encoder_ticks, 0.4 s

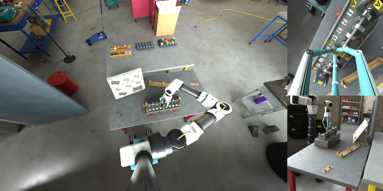R joints 85 79 -92 117 -94 85 -140, 384 -329 184, 0 0 -100, 100 -2 0, 15, tips 0 -14 199, 11 6 200, -12 7 200. Torso joints 434. Base. Camera 43 -25 1140, 45 -10 -89, -23 -97 -1
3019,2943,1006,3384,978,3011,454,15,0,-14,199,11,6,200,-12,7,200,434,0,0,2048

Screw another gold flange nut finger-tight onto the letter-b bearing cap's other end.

3048,2941,974,3383,981,3007,635,0,0,-4,196,-3,-2,194,1,-1,194,434,0,0,2048
